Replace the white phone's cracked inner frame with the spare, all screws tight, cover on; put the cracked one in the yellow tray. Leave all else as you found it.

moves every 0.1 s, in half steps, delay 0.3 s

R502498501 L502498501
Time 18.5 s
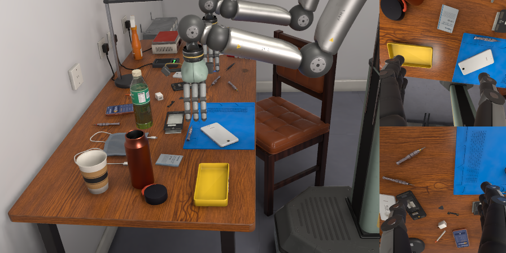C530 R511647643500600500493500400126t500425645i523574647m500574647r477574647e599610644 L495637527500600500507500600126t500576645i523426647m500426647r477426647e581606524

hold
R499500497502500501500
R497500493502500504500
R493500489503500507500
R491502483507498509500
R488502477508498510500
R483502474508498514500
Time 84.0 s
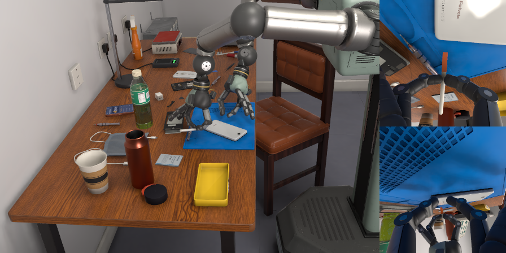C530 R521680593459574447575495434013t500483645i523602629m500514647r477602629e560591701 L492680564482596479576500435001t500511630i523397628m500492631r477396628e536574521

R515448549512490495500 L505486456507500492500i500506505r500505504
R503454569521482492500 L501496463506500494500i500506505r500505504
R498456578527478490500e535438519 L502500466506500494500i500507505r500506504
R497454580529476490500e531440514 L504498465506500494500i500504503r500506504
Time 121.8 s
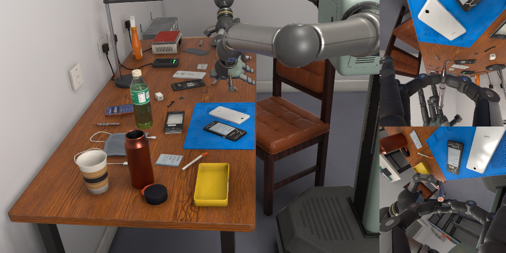C530 R524628604497571430544564563025t500477629i523602630m500520630r477602630e578565712 L523643588502570571400500504005t500513629i523413641m500490631r477413642e556575470

R501518479t500500499m500499500
R501520475t500500501m500501501
R501522475t500501500e478500482
R502522478
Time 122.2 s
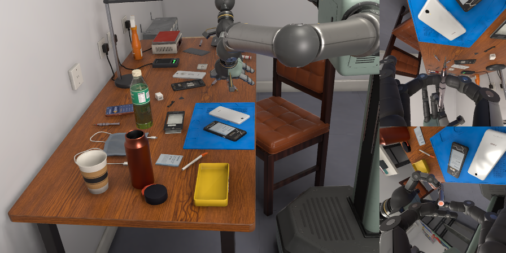C530 R524631601496571430534567566022t500479629i523603629m500518630r477603629e575565710 L523643588502570571400500504005t500513629i523417643m500490631r477413641e556575470

R502522478
R502522478
R502520478
R501512487
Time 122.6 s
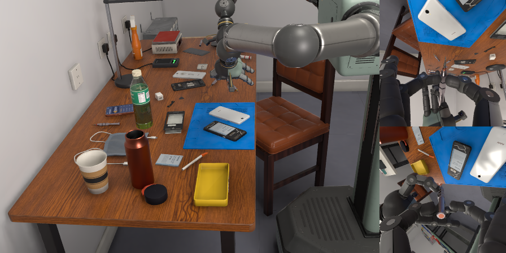C530 R524636596496571430535567566022t500479629i523603629m500519631r477603629e571566707 L523643588502570571400500504005t500513629i523418644m500490631r477413641e556575470

hold
R503498499
hold
hold
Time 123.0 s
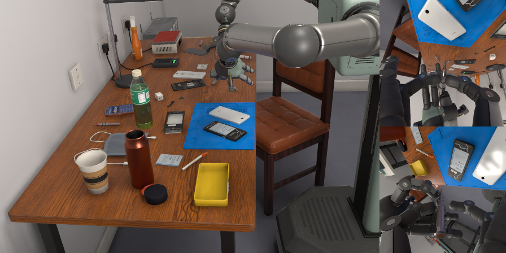C530 R523639592496571430535567566021t500479629i523603629m500519631r477603629e568567705 L523643588502570571400500504005t500513629i523418644m500490631r477413641e556575470

R502500497
R501504494
R501504491
R501504491
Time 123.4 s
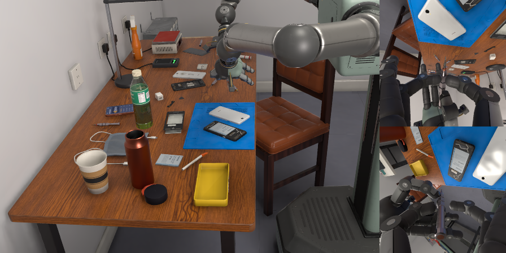C530 R523639592496571430535567566021t500479629i523603629m500519631r477603629e568567704 L523643588502570571400500504005t500513629i523418644m500490631r477413641e556575470

hold
hold
hold
hold
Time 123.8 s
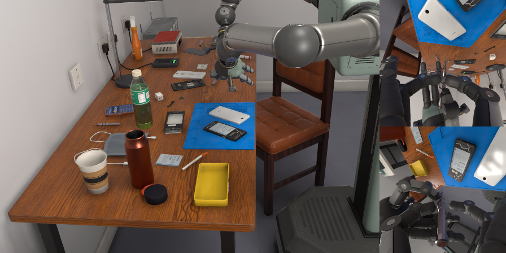C530 R523640591496571430535567566021t500479629i523603629m500519631r477603629e567568703 L523643588502570571400500503005t500513629i523418644m500490631r477413641e556575470

Rt500502500m500498500
Rt500505500m500495500
Rm500495500
Rt500504500m500495500
Rt500503500m500495500
Rt500503500m500495500
Rt500504500m500495500
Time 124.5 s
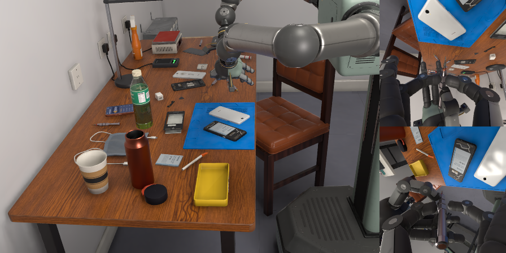C530 R523640591496571430535567566012t500484629i523603629m500514631r477603629e567568703 L523643588502570571400500504005t500513629i523418644m500490631r477413641e556575470

Rt500503498m500493496
Rt500511492i500497502m500480486r500497502
Rt500519485i500494505m500471473r500494505
Rt500520484i500494505m500469471r500494505
Rt500522484i500494505m500467470r500494505
